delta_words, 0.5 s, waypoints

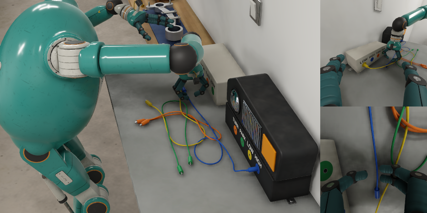R 74 1082 1684, -1 100 3, -96 0 -27, 24, tips 0 -21 130, 12 20 131, -12 20 131. L -39 920 1930, 78 22 -58, -60 2 -80, 126, tips 0 75 145, 12 -74 147, -12 -74 147. Base. Camera 1097, -2 55 83, 100 4 0

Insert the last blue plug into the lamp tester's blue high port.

R left 20 down 14 away 48 tipaway 3 tipleft 1 close 5t500504500i500496500m500496500 L right 0 B500500500
